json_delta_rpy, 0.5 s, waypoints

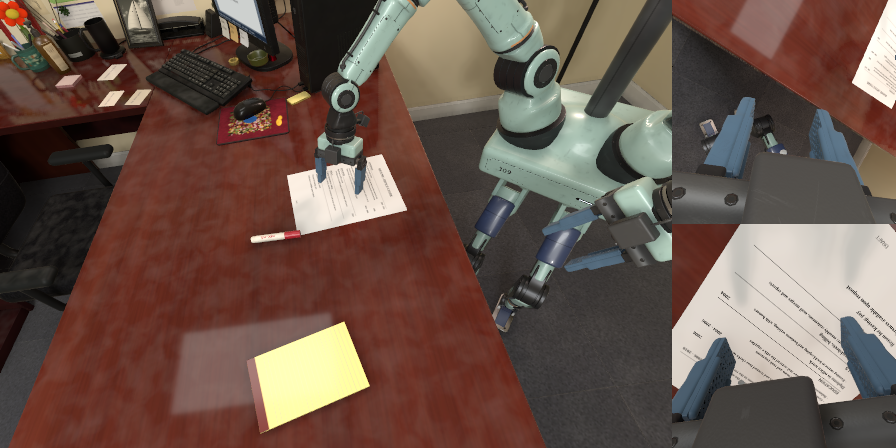R 339 -418 53, 19 4 -98, 19 -98 0, 94. L 364 49 209, 14 -52 -84, -37 -82 44, 50. Camera 761 -17 654, -42 -43 -80, -62 78 -10

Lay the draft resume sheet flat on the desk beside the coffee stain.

{"right": {"position": {"x": 2.4, "y": -3.2, "z": -33.6}, "rotation": {"roll": 0.0, "pitch": -0.7, "yaw": 0.3}}, "left": {"position": {"x": 8.5, "y": 11.0, "z": -14.6}, "rotation": {"roll": -3.8, "pitch": -2.3, "yaw": -2.3}, "grip": 0.50}}
